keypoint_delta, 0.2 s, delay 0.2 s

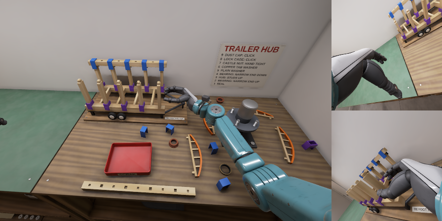R 5 404 527, -100 1 4, 4 0 100, 45, tips 15 17 124, 21 77 126, 4 77 126. L -470 322 233, 0 100 0, 25 0 -97, 96, tips 15 12 123, 21 -106 124, 4 -106 125. Base. Head -14 44. Camera 563, 0 69 72, 100 0 0

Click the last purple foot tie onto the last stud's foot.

R520479478499515501504518511t500497500i500502500m500503500 L500500500 B500500500
